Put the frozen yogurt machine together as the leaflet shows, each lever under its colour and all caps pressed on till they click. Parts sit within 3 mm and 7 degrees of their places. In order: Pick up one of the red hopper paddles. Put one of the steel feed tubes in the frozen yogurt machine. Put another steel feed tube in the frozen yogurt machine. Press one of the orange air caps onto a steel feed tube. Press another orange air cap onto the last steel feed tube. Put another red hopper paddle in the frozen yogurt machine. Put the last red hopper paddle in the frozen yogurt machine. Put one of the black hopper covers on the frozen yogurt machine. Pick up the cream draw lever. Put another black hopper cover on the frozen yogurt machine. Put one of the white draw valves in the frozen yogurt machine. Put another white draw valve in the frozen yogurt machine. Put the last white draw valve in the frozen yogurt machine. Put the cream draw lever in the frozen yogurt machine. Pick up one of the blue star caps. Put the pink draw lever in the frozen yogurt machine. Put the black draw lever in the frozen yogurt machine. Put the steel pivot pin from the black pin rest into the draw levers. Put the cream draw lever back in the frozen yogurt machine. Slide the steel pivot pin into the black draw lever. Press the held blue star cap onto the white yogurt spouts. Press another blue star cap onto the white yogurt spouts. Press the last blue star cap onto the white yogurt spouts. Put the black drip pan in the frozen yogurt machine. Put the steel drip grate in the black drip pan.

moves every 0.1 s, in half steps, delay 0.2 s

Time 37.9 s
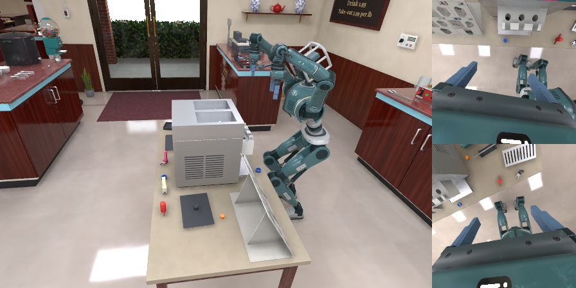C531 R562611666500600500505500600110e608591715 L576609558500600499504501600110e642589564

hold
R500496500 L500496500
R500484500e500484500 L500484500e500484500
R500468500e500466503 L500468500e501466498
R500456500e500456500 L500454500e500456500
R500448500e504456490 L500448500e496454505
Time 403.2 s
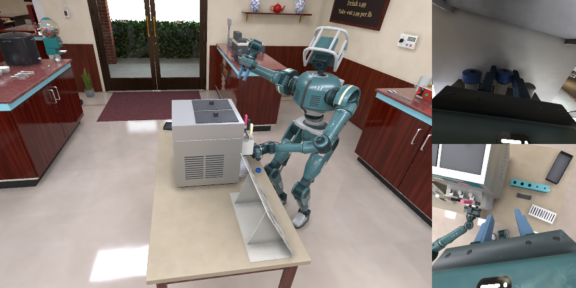C531 R542614637465591477445500583045e557607712 L538706571401509485515501401034e652673544

L500488500
L500488500
R500500500 L500488500
L500488500
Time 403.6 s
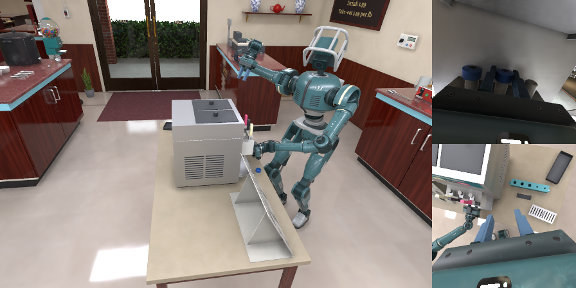C531 R542614637465591477445500583045e557607712 L538704571401509485515501401034e652672543

L500488500
L500486500
L500482500
L500480500
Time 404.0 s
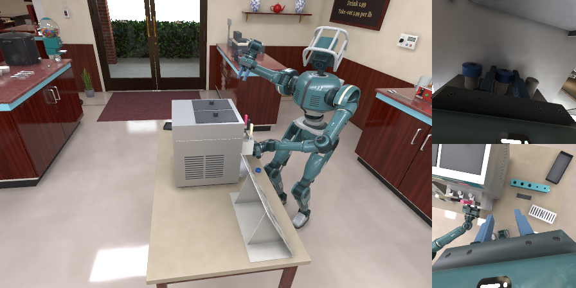C531 R542614637465591477445500583045e557608712 L538703571402510485515501401034e652671543

hold
L500480500
hold
hold
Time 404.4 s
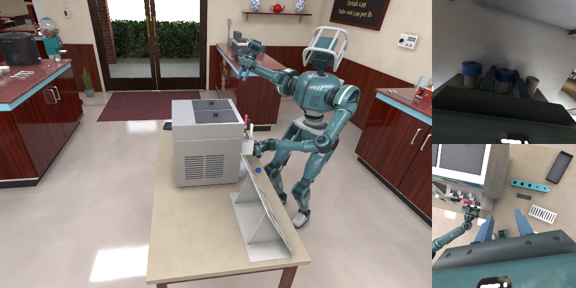C531 R542614637465591477445500583045e557607712 L538702571402510486515501401035e652671542

L500494500
L500500500500498503514
L500502500500498503513
L504514501
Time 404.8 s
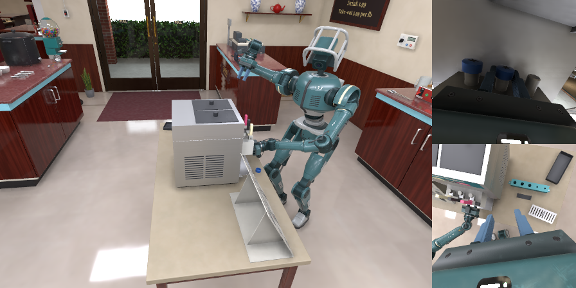C531 R542614637465591477445500583045e557607712 L538701571401509486515501401034e652671542

hold
R500502500 L506508500
R501516498 L519504503
R505536494501502498500 L534504506
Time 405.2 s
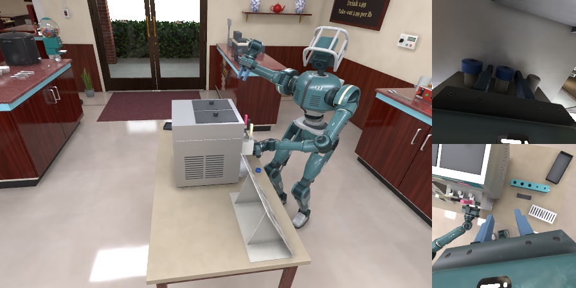C531 R542614637465591477445500583045e557607712 L538701571401508485515501401047e652671543

R512562484501504496500 L550506506
R518584470501504493510 L562506501
R525594453501506493500 L568502479
R531596437501510493500 L570492452501498498500
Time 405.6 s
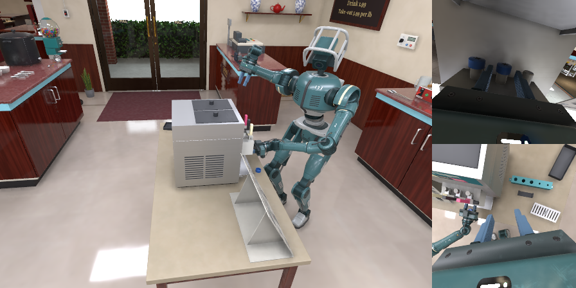C531 R544627634467592478447501585045e556612712 L548702572402508485515501401047e660673538

R534594427502510491500e473508440 L572466435501496498500e566466438
R535590422504510490500e472508428 L572440432500496497500
R535588419502512489500e474512414 L565420437500496497500
R534586418502514489500 L559408440500494500500
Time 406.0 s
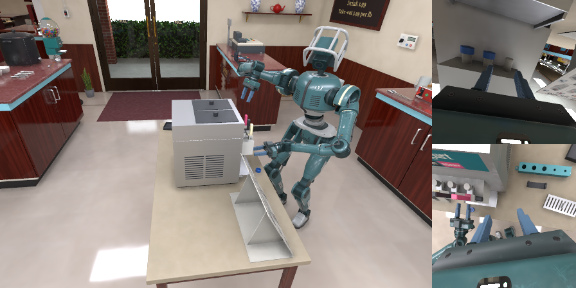C531 R552648619472594483454503589055e550614700 L564695560402510483518501402047e675666526

R534586418504514490500 L554400444500494500500
R532586417504512490500 L551398447500494497500
R531586416504512490500 L547392448500494497500
R529586417504514490500 L545392451501494498500
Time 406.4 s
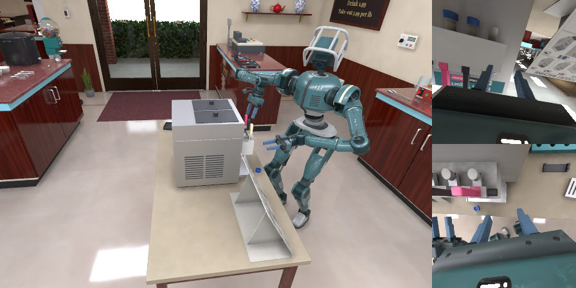C531 R560667601478597488463503593055e547620678 L577675548403512479522501402047e689652516

R528590419504514490500e512540407 L543392453501494498500
R526592422504512490500e519542411 L544392456501494498500
R524592423502512491500e525546416 L544390456501494498500
R523594425502512491500 L544390456501494498500
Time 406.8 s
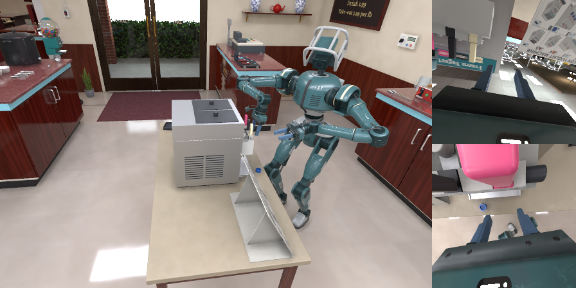C531 R566687583485599494473502596055e549629658 L587651538404513474526501403047e703636512

R520594428504510493500 L544390456
R518594431502510494500 L545392454500496497500
R514582441501508496500 L548394454500494497500
R509568453501504496500 L548400457
